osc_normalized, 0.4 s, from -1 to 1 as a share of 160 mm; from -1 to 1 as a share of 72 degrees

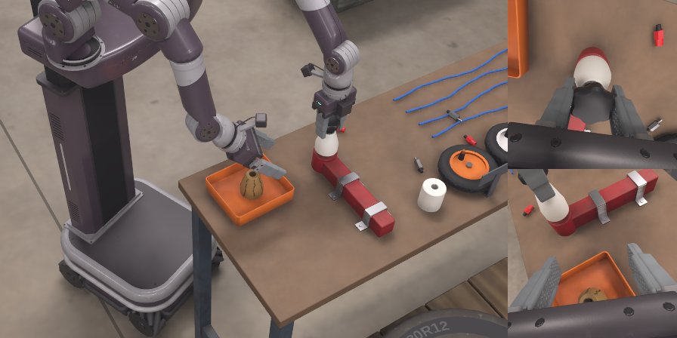R 509 -34 141, 49 57 -66, 75 -66 -1, 86. L 560 137 138, 0 0 -100, 32 95 0, 45. Base. Camera 1111 -1077 1461, -35 56 -75, 82 57 5

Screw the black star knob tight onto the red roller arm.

[0.000, 0.000, 0.000, 0.000, 0.000, 0.000, -0.82, 0.000, -0.001, -0.002, -0.007, -0.001, -0.663, 0.25, 0.000, 0.000, 0.000]
